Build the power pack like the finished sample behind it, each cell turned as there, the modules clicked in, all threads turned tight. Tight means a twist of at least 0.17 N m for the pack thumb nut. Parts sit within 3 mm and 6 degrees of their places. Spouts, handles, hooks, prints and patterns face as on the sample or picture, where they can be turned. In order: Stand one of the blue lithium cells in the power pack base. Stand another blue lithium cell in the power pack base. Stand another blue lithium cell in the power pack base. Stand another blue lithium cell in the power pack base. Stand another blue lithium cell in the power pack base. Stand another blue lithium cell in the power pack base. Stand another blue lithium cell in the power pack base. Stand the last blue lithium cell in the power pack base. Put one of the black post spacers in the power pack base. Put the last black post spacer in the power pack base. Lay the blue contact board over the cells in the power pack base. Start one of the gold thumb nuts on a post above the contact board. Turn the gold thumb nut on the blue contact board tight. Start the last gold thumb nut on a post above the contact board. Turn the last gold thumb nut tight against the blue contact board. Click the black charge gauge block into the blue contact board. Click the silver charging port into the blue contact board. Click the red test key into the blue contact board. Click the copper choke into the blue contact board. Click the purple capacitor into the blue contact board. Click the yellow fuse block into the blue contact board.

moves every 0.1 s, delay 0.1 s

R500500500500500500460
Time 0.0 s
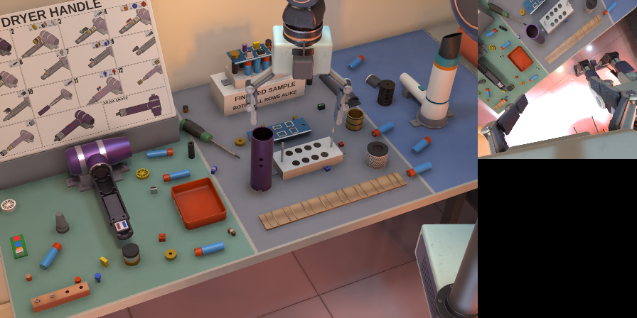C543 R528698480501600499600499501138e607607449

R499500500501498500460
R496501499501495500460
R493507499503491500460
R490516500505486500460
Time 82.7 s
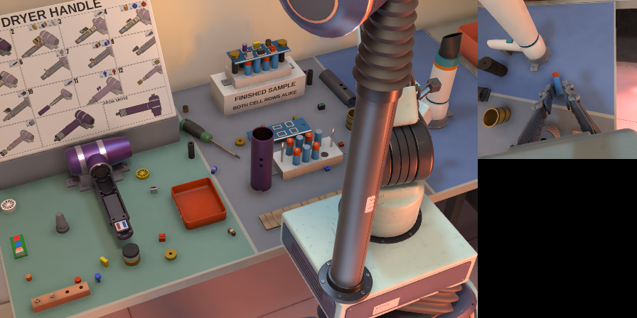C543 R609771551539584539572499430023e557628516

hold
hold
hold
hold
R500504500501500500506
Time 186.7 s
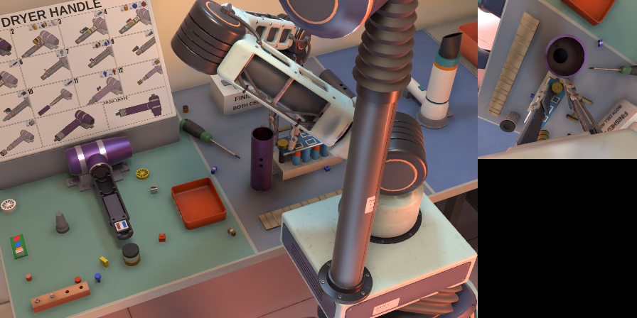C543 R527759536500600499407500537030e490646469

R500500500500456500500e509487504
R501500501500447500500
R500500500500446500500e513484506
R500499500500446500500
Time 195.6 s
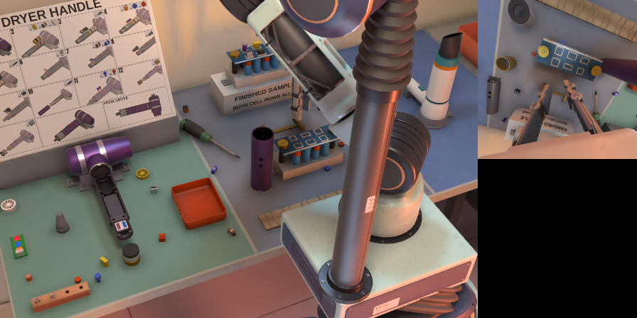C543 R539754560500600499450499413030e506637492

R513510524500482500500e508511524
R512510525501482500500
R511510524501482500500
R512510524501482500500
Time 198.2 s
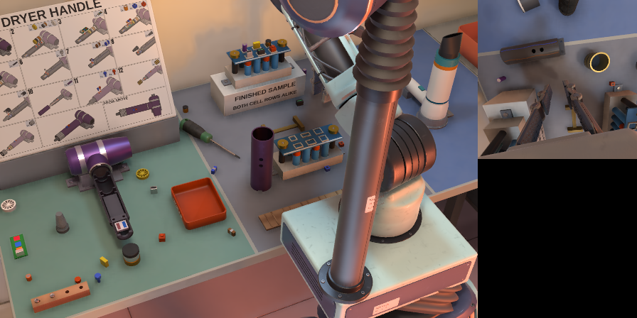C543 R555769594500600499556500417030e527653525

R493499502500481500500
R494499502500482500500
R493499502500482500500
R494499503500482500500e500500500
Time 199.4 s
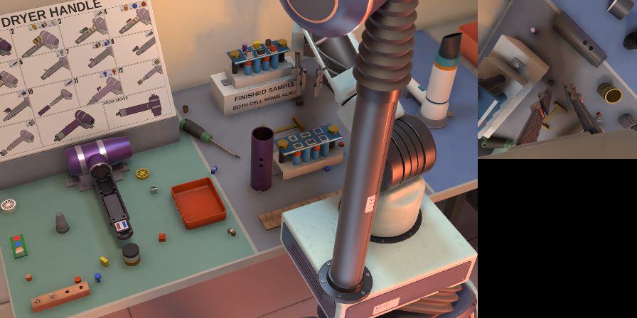C543 R546768597500600499599500487030e530651525

R494501502500482500500
R494502502500482500500
R494503502500482500500e500502501
R495504502500484500500e500503502
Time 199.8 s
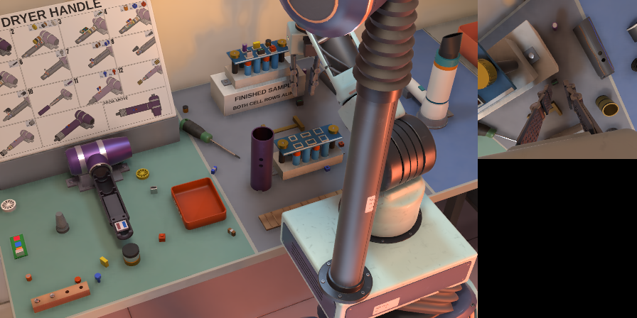C543 R543769598500600499599500515030e531651525

R497506501500488500500e502503502
R499506500500494500500e502503502
R500504499500498500500e500502501
R500502499
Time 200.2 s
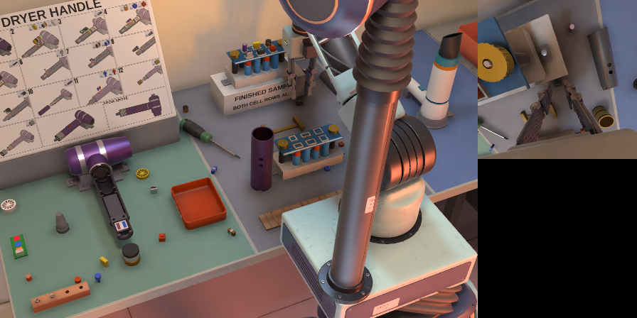C543 R542771598500600499595500532030e531652526

hold
hold
hold
hold
R501507500
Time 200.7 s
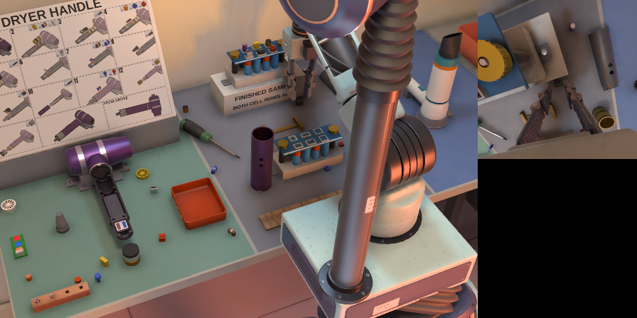C543 R542772598500600499594501533030e531652526

R501513500501501500500
R500515500
R500511500
R500506500
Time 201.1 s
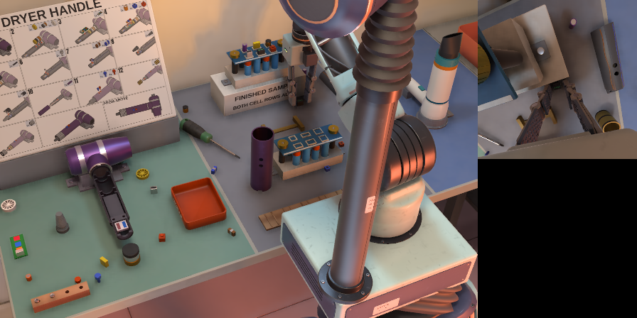C543 R542777598500600500595500532030e531654527

hold
hold
R500500500500500500470
hold
hold
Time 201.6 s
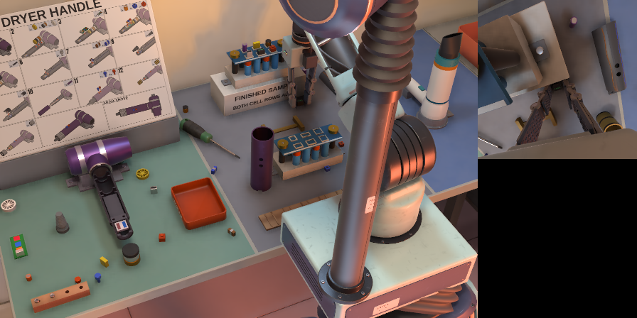C543 R542778598500600500595500532027e531655528

hold
hold
hold
R500498500
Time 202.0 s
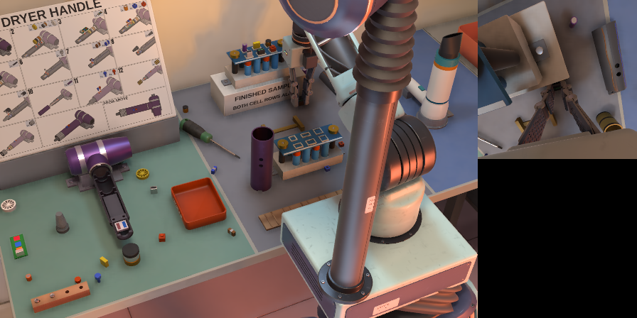C543 R542778598500600500595500532016e531655528

R500490500
R500479498
R500465493500499500500
R500457486500498500500
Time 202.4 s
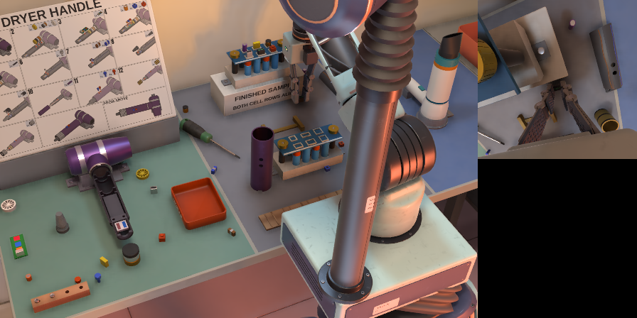C543 R542773598500600500595500532016e531652526

R501457475e498463473
R501465465499498500500e497464469
R501475457
R502484451498498500500
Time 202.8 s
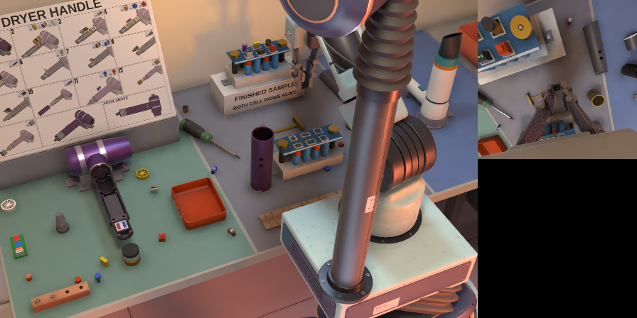C543 R542756588499600501594500535016e531636515

R502493448
R502498448499498499500
R501501448
R501502449499499500500
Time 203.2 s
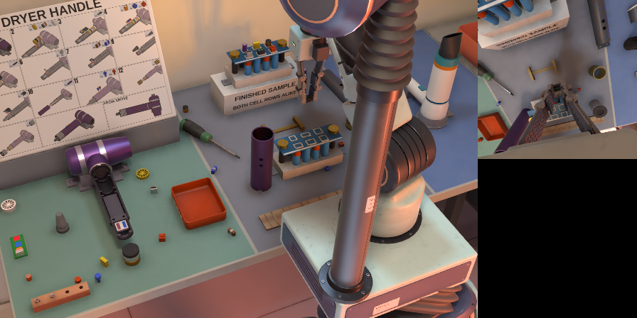C543 R543751566499600500593500537016e533622500

R501504450498498500500e506484474
R501505454e505488478
R500508468
R501510483
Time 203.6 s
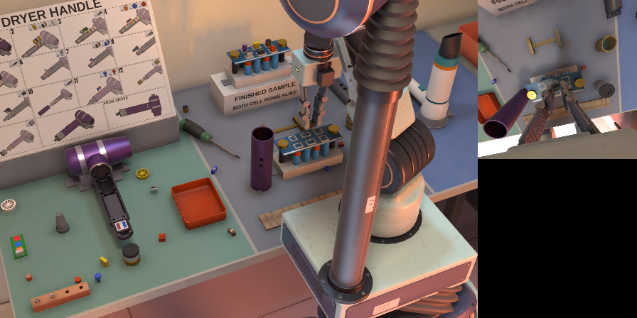C543 R543752544500600500592500539016e537615488

R500509494
R500505499
R500502501500499500500
R500501501
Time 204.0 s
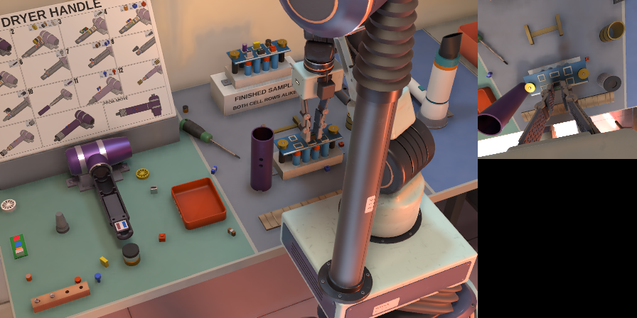C543 R544756539500600499592500539016e536615488

hold
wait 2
R500503499
R501505499501501500500
R501505500
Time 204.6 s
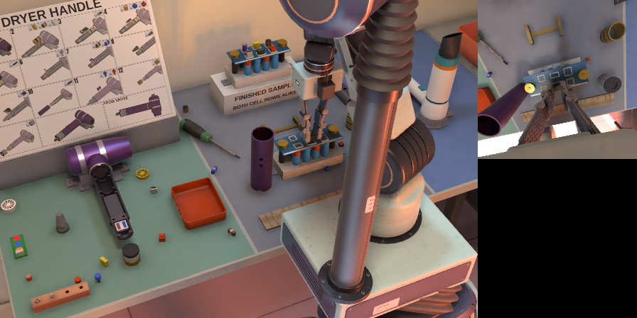C543 R544756540500600499592500540016e536615489

R500504500
R500505500
R500506500
R500509500
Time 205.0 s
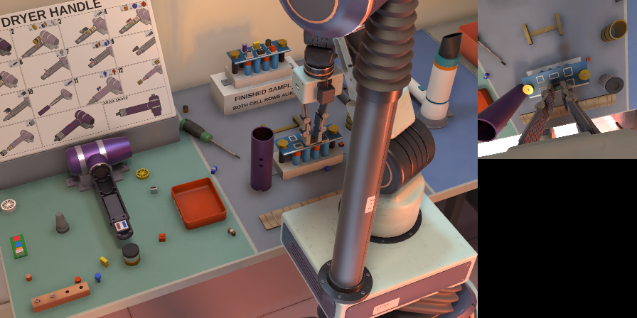C543 R544758539500600500592500539016e536616490

R500512500
R500515500
R500518500
R500518500
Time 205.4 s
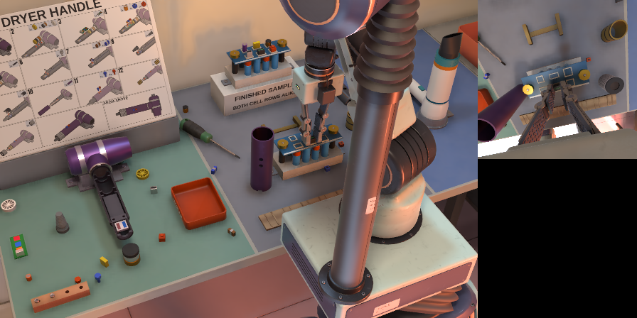C543 R544759539499600500592500539016e536616491

hold
hold
R500510500
R500503500
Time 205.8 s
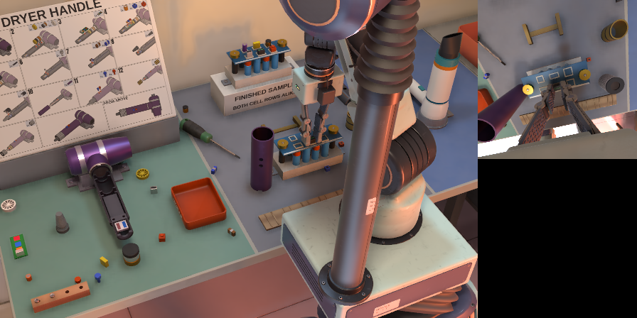C543 R544759539500600500592500539016e536616491

R500501500
R500499500
hold
hold
R500499500500500500510
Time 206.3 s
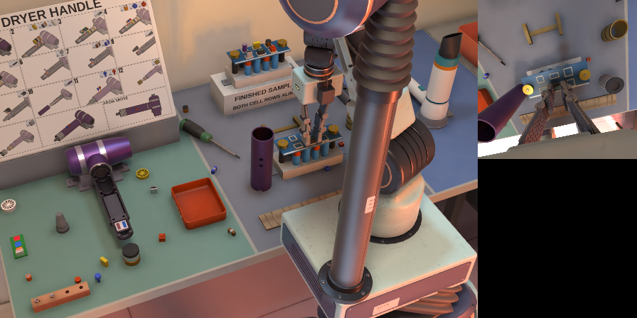C543 R544759539500600500592500539016e536616490

R500499500500500500507
hold
hold
R500494500500499500500
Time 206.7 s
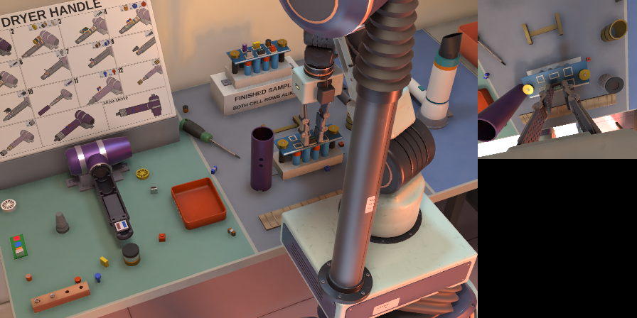C543 R544758539500600500592500539023e536616490

R500484500500498500500
R497470499500495500500
R491458498500489500500
R482453495499486500500
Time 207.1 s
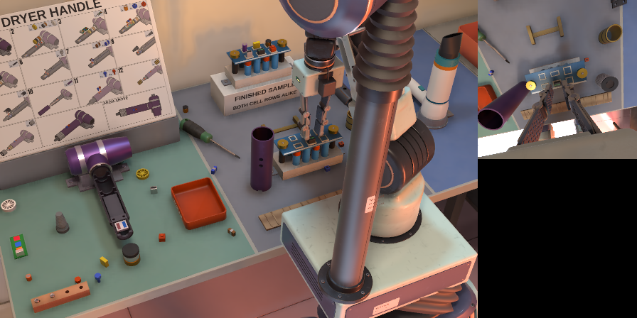C543 R543751539500600500590500543023e539612484

R472456493499485500500
R463465491499485500500
R455472489500484500500
R451480488500484500500
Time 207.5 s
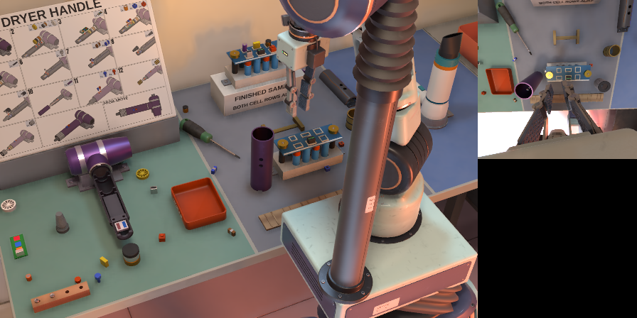C543 R532732537500600500579500562023e548606470

R448486487499484500500
R448491487499485500500e483503496
R447495487500485501500
R446498486500485501500
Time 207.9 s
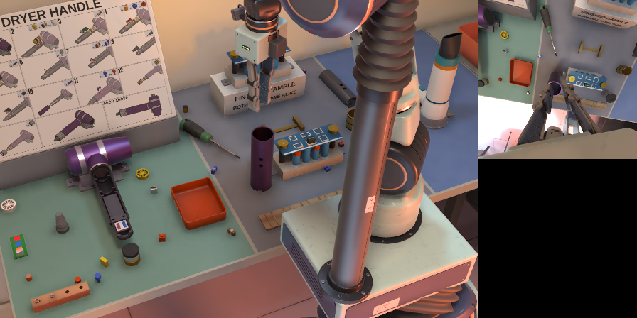C543 R510725531501600500562500579023e545606467

R446501487500484501500
R449505488499485500500
R449510487499485501500
R450516488500485501500
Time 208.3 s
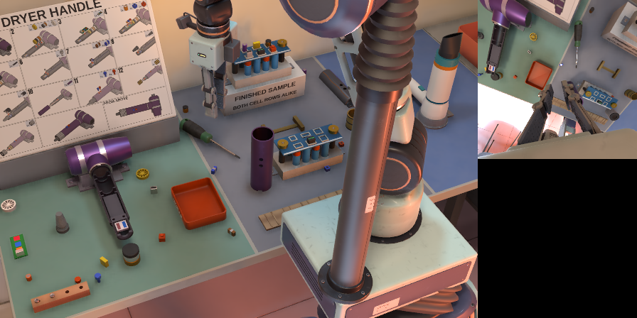C543 R487726525501600499542500591023e534610468

R453522489501485501500e466517503
R457529490500485501500
R462536491500484501500
R469542494500485501500
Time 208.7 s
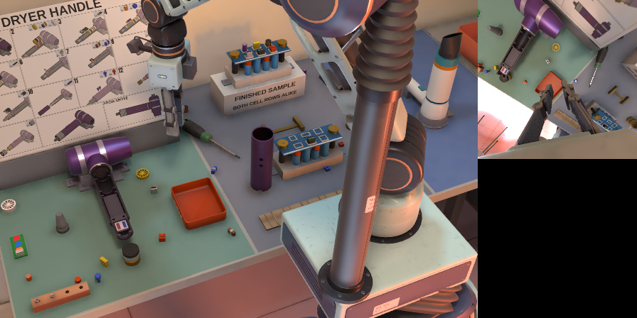C543 R466735520501600499520501598023e519617470

R476548495501485501500
R484550497501485501500
R490551498500485501500
R494544500500488501500
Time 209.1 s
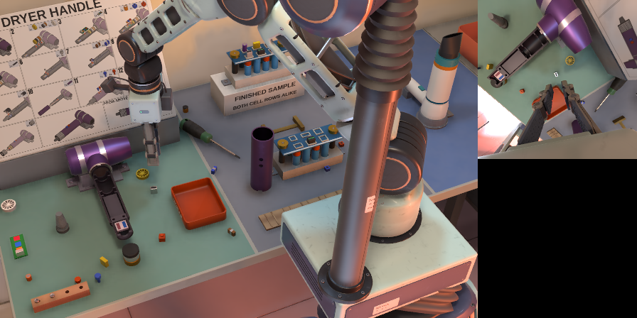C543 R455755517501600499497501600023e506628475

R498531501501492501500e488516507
R500519501501495501500e492510502
R501509500
R501504500
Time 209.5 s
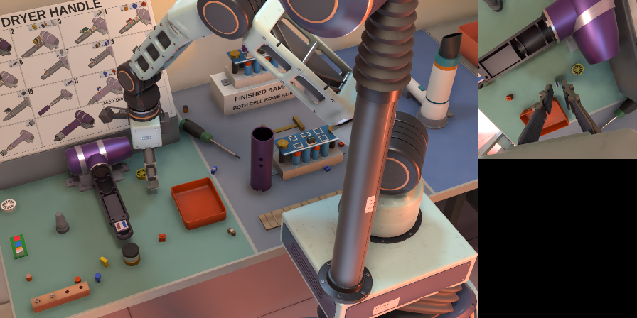C543 R453770517501600499483501599023e500636478

R501501500500500500500
hold
hold
hold
hold
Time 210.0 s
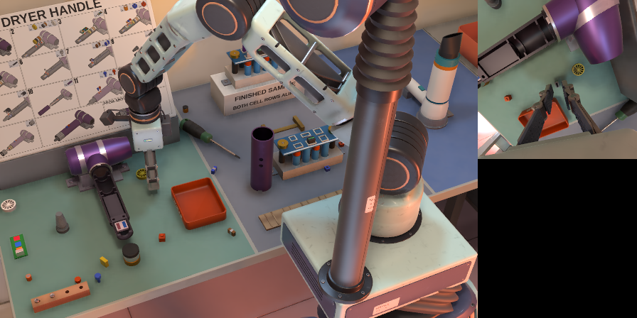C543 R454771517500600499482501598023e500637479

R500507500
R500514500501501500500
R500515500
R500511499
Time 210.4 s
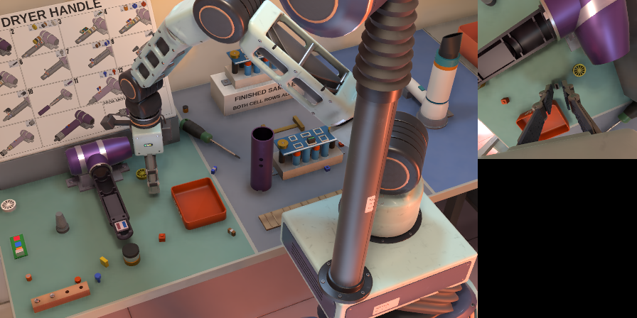C543 R454775517501600500483500599023e499638479

R500506500
hold
R500500500
hold
R500500500500500501477
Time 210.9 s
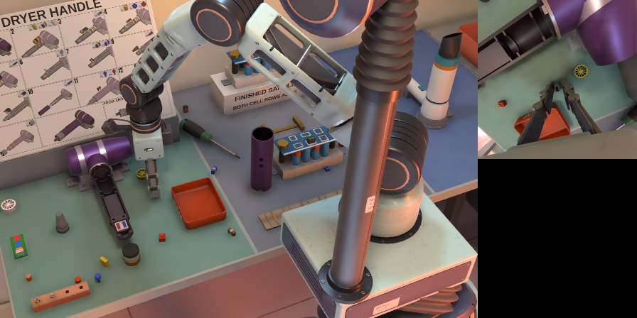C543 R454777517500600500483500599023e498640480

hold
R500500500500500500500
hold
hold
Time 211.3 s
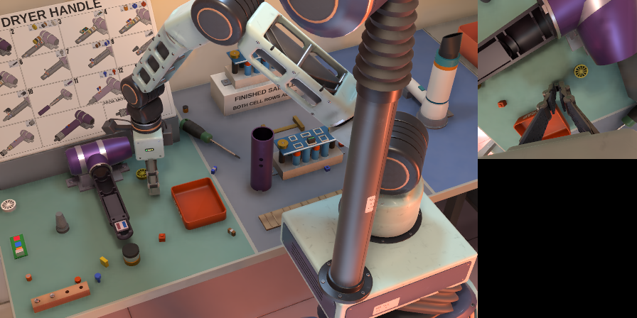C543 R454777517500600500483500599009e498640480

hold
R500498500
R500489500
R501478500500499500500
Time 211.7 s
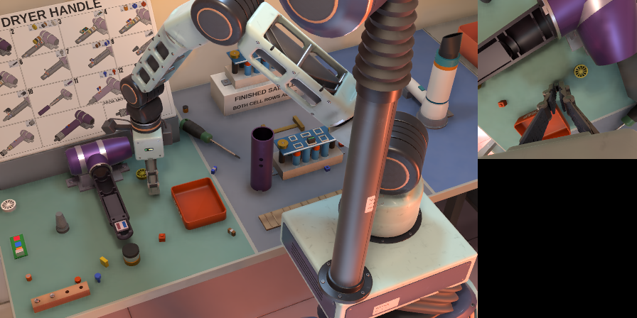C543 R454777517500600500483500599008e498640480

R503463500500498500500
R506452501500497500500
R512449502499497499500
R517450504499497499500
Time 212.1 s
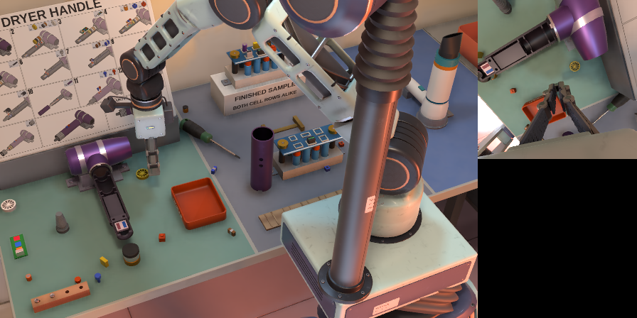C543 R455759517499600501480499598008e505630477

R524454506499497499500
R532457507500497500500e533474491
R539464509500497500500
R543473509499497499500
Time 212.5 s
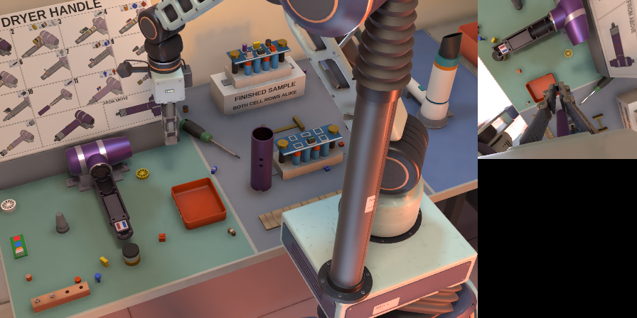C543 R467739520499600500475499597008e520618473

R547481511
R551487512500498499500
R552493512500497499500
R553498512500496499500
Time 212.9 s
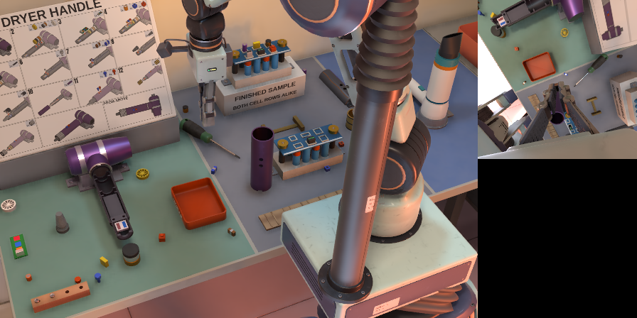C543 R488731525499600500472500596008e535610472

R553502513500497499500
R552504512500497499500
R552508512500497499500
R551512512500497499500
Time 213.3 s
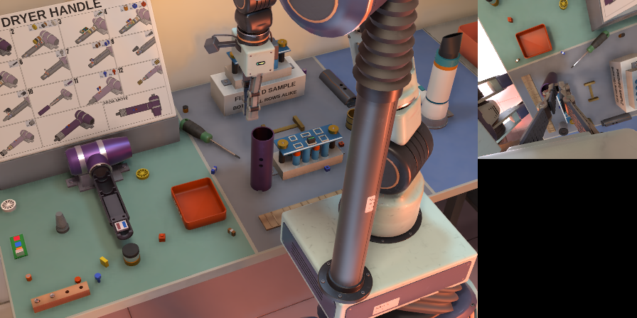C543 R511732530499600499467500594008e545607471

R547519511500497499500
R544527511500497499500
R534534509500498499500e488509522
R524539506500498499500
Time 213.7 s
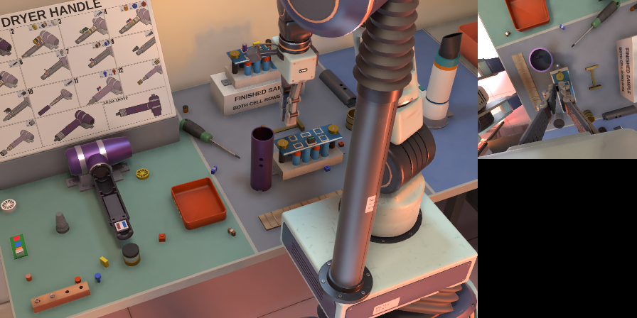C543 R531742535499600498463501593008e548607476

R513534503501498499500
R505523502
R501512500501499500500
R499506500
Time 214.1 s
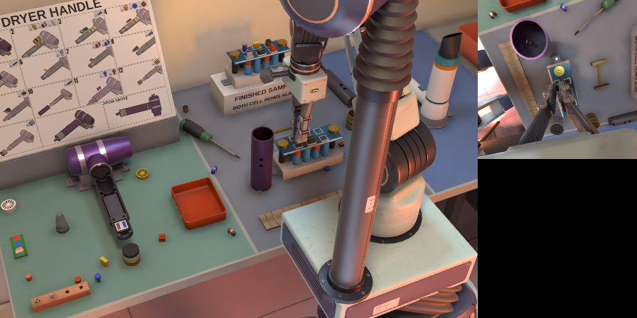C543 R536755536500600499461501592008e543612486

R499502500
hold
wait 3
R501503500
R501505500499501501500
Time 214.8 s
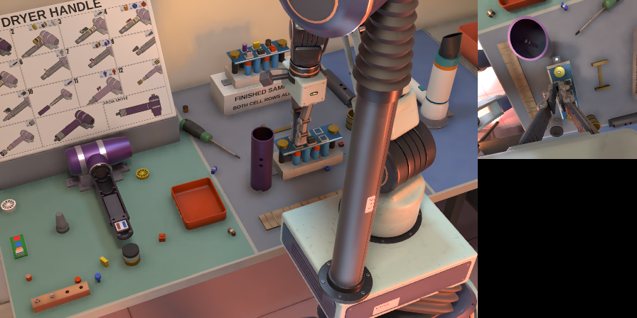C543 R536756536500600499460501592008e542613488

R501505500
R500504501
R500505500
R500506500
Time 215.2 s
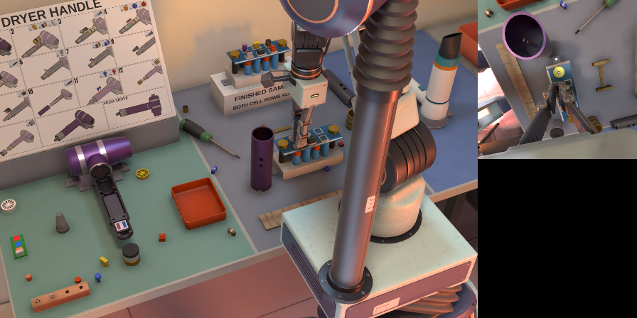C543 R536758536499600498461501592008e542614490

R500508499
R500511499
R500515499
R500518499
